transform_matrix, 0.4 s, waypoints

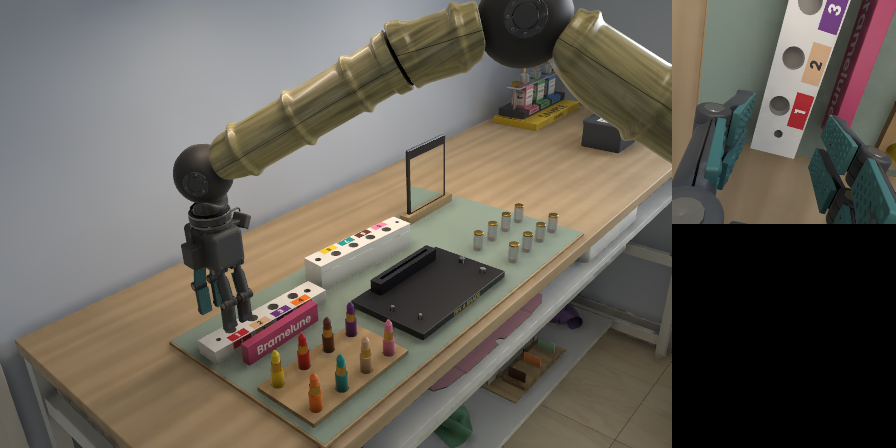R 833 190 947, -1 0 -100, -100 4 1, 57. Base. Camera 82 685 1519, 63 -64 -44, -73 -68 -5
matrix: -0.043 -0.999 -0.007 0.833 -0.999 0.043 -0.003 0.190 0.004 0.007 -1.000 0.947; gripper: 0.057
base: 0.000 0.000 0.000

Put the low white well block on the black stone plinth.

matrix: -0.042 -0.999 0.002 0.833 -0.999 0.042 0.006 0.197 -0.006 -0.002 -1.000 0.896
